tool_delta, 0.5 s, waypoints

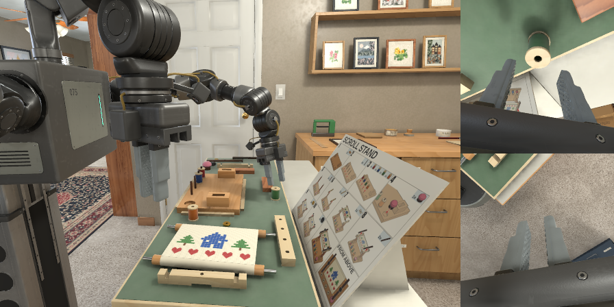R -110 135 336, -1 100 0, 82 0 -57, 18. L 159 308 842, 17 97 -19, 76 -1 64, 50. Base. Camera 399, 0 24 97, 100 1 0

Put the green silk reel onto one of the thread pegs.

R500500500 L514498551501499499500 B500500500
